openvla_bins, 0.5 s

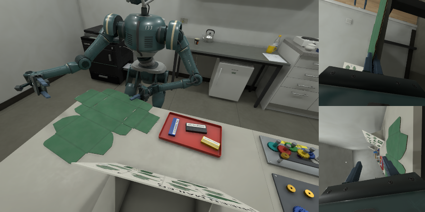R -588 -81 756, 77 42 -48, -15 85 50, 60. L -181 -42 962, -72 41 -57, -6 77 64, 3. Base. Camera 1387, 6 -77 -63

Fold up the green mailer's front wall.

128 128 128 128 128 128 139 133 111 120 103 121 142 0 128 128 128
